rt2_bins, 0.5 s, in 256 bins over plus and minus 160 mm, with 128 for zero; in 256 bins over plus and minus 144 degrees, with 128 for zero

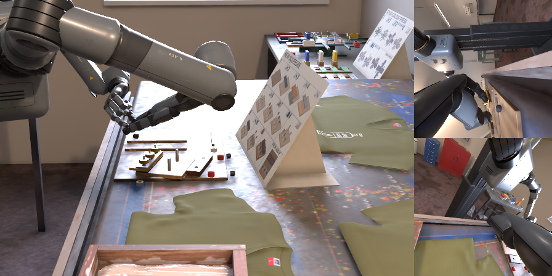R 321 -350 191, -2 4 -100, -51 86 5, 28, tips 58 103 74, 33 143 96, 6 153 101, -22 145 97. L 419 300 56, 39 -75 -53, 79 57 -22, 10, tips 16 -28 124, 25 -65 125, 6 -44 75, -13 -40 67. Base. Camera -84 -1615 657, 35 88 -32, 93 -37 0

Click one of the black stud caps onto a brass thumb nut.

0 128 128 128 128 128 128 179 128 128 128 128 128 128 128 128 128 128 128 128 132 118 110 128 128 128 228 128 128 128 128 128 128 128 128 128 128 128 128 128 128 128
